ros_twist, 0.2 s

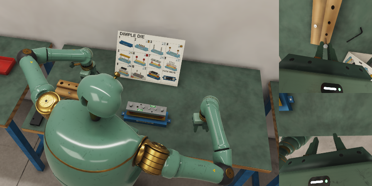R 405 -342 171, 0 0 -100, 51 -86 0, 49. L 426 355 132, 1 0 -100, 98 22 1, 15. Base. Camera -340 -391 1352, 54 29 -79, 48 -88 0

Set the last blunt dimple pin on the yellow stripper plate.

right_twist: {linear: {x: 0.000, y: 0.000, z: 0.000}, angular: {x: 0.00, y: 0.00, z: 0.00}}
right_gripper: {position: 0.049}
left_twist: {linear: {x: -0.004, y: -0.194, z: 0.089}, angular: {x: 0.03, y: 0.02, z: -0.25}}
left_gripper: {position: 0.000}
cmd_vel: {linear: {x: 0.000, y: 0.000}, angular: {z: 0.00}}
